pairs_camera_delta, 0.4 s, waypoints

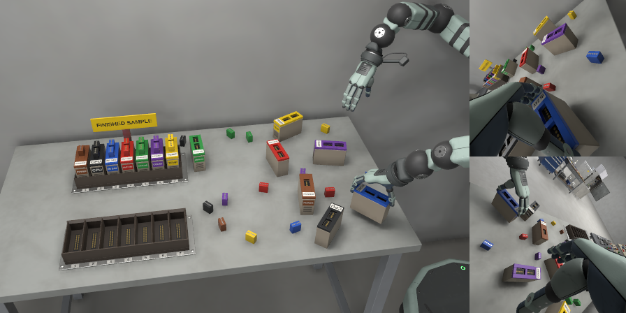R 383 -170 1448, 1 77 64, -67 49 -57, 81, tips 13 -10 103, 18 89 104, 3 90 105, -11 90 102. L 390 108 1328, 1 77 64, 76 42 -50, 81, tips 13 15 101, 18 -94 101, 3 -93 104, -11 -93 101. Base. Camera 1873, 0 -77 -64

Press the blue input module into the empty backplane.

R: position x=+1 y=-1 z=+0 rotation rx=+0.0 ry=-0.1 rz=+0.1 | L: position x=+1 y=-60 z=-51 rotation rx=+0.1 ry=-0.1 rz=+0.0 thumb thumb_x=-3 thumb_y=-27 thumb_z=+4 index index_x=-1 index_y=+17 index_z=+5 middle middle_x=+1 middle_y=+13 middle_z=+2 ring ring_x=+1 ring_y=+6 ring_z=+2
